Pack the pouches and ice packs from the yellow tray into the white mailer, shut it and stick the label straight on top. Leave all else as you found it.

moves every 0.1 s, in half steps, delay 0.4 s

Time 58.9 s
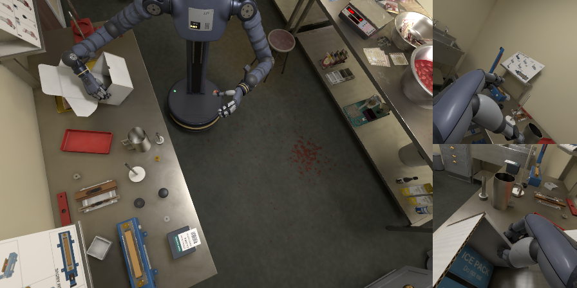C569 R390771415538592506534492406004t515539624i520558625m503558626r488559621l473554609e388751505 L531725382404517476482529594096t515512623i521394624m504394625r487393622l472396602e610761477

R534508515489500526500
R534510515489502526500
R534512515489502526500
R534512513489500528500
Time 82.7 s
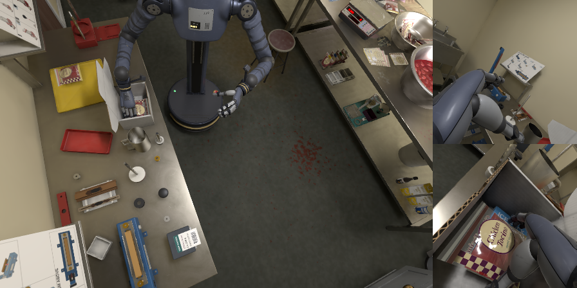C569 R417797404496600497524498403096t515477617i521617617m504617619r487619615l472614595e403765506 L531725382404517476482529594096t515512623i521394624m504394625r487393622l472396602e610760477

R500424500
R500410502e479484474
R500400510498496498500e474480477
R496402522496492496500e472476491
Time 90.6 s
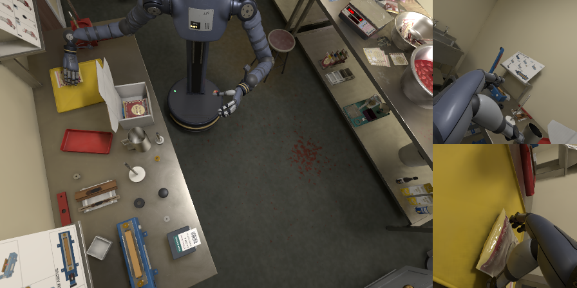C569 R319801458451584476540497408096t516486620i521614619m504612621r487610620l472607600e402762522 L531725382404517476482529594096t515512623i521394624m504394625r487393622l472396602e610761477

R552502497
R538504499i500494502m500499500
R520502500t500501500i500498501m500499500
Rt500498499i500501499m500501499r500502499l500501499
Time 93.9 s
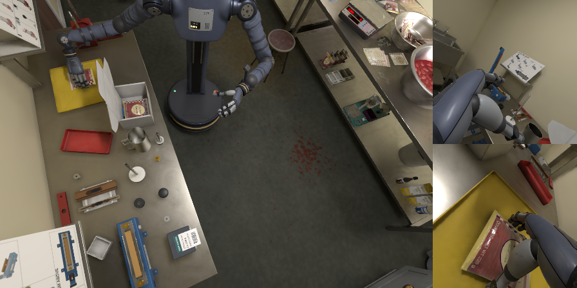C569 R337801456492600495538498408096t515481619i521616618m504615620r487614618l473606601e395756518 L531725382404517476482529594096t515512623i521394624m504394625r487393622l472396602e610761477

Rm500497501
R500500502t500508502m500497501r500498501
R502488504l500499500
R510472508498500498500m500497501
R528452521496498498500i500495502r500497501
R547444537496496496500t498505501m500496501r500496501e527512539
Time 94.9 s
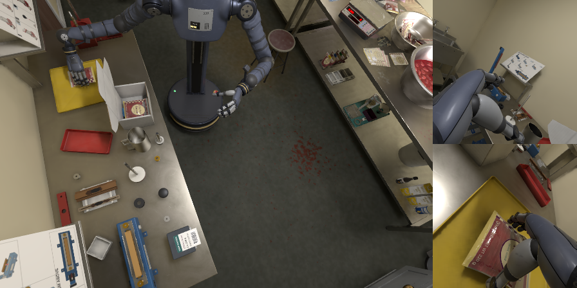C569 R341794459493600494539497408096t516485620i521614619m504613621r487612619l472607600e398757524 L531725382404517476482529594096t515512623i521394624m504394625r487393622l472396602e610761477

R583478564490492492500m500497501l500500501e561500571
R587478558492492490500e563492571
R593474546494494490500e559486567
R597472528496494488500e555482561
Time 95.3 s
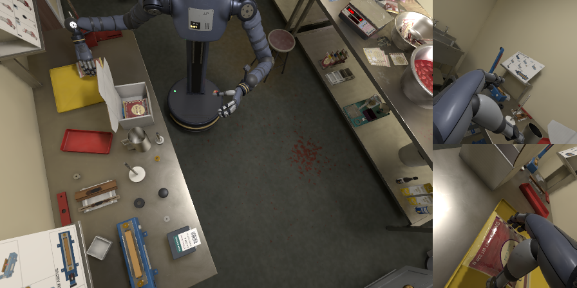C569 R357786471498599487542489410096t515486621i521613619m504612621r487611619l472607600e411762536 L531725382404517476482529594096t515512623i521394624m504394625r487393622l472396602e610761477

R598468506498492488500e543484547
R594462484500492488500e525476541
R591460464504494486500i501497501e505480526
R585460452506494486500e490492504
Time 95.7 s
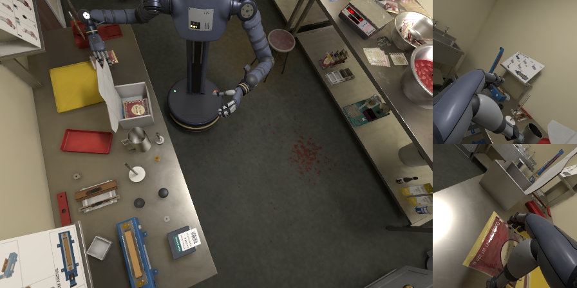C569 R376781482505598482546482413096t515486621i521612620m504611621r487610619l472607601e424759550 L531725382404517476482529594096t515512623i521394624m504394625r487393622l472396602e610761477

R577460438506496488500m500497501
R569460429508496488500i500498501
R564460423508496488500
R560462419508496490500
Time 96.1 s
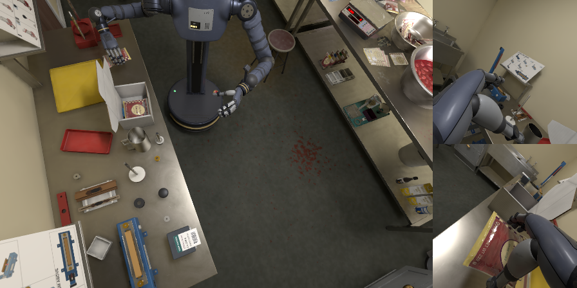C569 R396774477514598484549480415096t515486621i521612620m504611621r487610619l472607601e427756555 L531725382404517476482529594096t515512623i521394624m504394625r487393622l472396602e610761477

R558464415510498492500
R556464413510500492500m500497501
R554466411508500494500t499504501r500497501
R552470407508502496500
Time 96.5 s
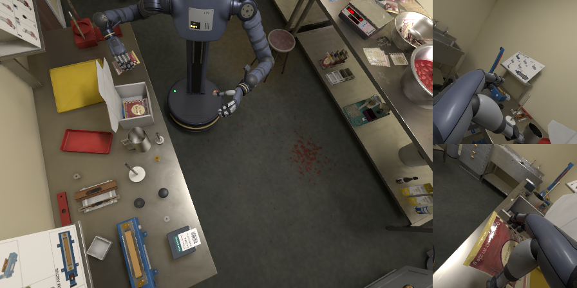C569 R411766462522597491550481415096t514486621i521612620m504611622r487610619l472607601e415757547 L531725382404517476482529594096t515512623i521394624m504394625r487393622l472396602e610760477

R546474405508504500500l500499501
R540480401508508504500m500496501
R526492401504514512500e448466397
R510506404500518520500e460466409
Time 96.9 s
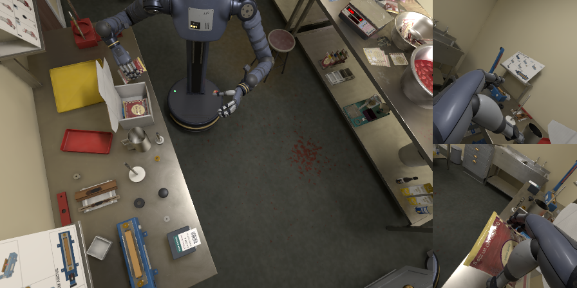C569 R423759443526596499550486414096t514487621i521612620m504611622r487610619l472607601e398755528 L531725382404517476482529594096t515512623i521394624m504394625r487393622l472396602e610761477

R496518420495522526500e473470433
R483528436493522528500e485480456
R477534448491522528500
R477536454491520526500
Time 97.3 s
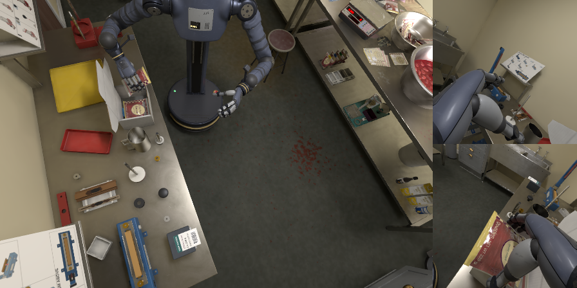C569 R429756423521598503544494411096t514487621i521612620m504611622r487609619l472605602e385747507 L531725382404517476482529594096t515512623i521394624m504394625r487393622l472396602e610761477

R483538462494516522500
R487536472494510516500
R492522486496506508500
hold
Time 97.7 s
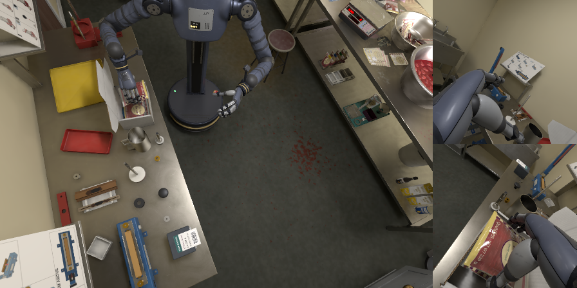C569 R425763410501600499530499405096t514487621i521612620m504611622r487609619l472605602e383744499 L531725382404517476482529594096t515512623i521394624m504394625r487393622l472396602e610761477

hold
hold
R498520504500498500500
R496546506500496500500
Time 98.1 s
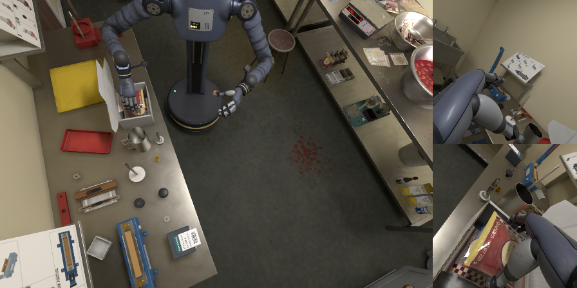C569 R422769405492600497524499403096t514487621i521612620m504611622r487609619l472605602e384746497 L531725382404517476482529594096t515512623i521394624m504394625r487393622l472396602e610761477

R496566506500496500500
R498572504
R500564502
R500548500
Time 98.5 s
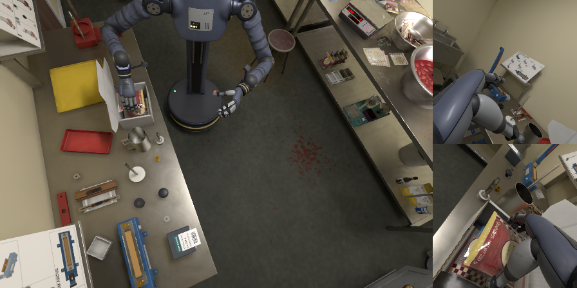C569 R422772405492600497525499403096t514487621i521612620m504611622r487609620l472605602e385747500 L531725382404517476482529594096t515512623i521394624m504394625r487393622l472396602e610761477

R500534500
R500526502t500503501m500497501
R500514502t500501500i500499500m500499500r500499500
Rt500499500i500501500m500501500r500501499
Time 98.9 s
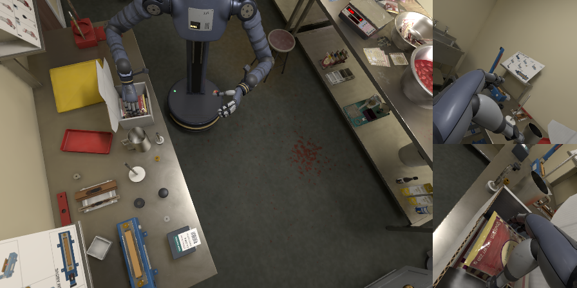C569 R422786406492600496526499403096t515487621i521612620m504611622r487609620l472605602e388751504 L531725382404517476482529594096t515512623i521394624m504394625r487393622l472396602e610760477

Rt500497499i500502499m500502499r500503498l500502498
Rt500496498i500503498m500503498r500504498l500504497
Rt499497498m500502498
Rt500499499r500502499l500502498
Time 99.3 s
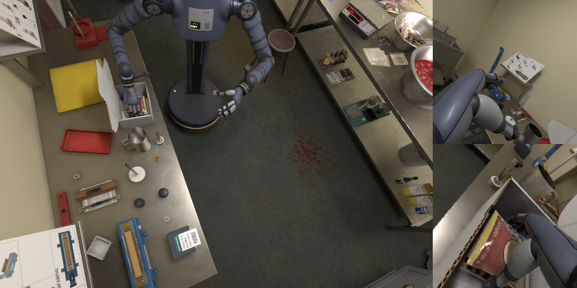C569 R422791406492600496526498404096t514487621i521613619m504612622r487609619l472605602e389752504 L531725382404517476482529594096t515512623i521394624m504394625r487393622l472396602e610760477

Rt500499500m500501499r500503498l500503498
Rt499497499i500499501m500501499r500503498l499508494
hold
hold
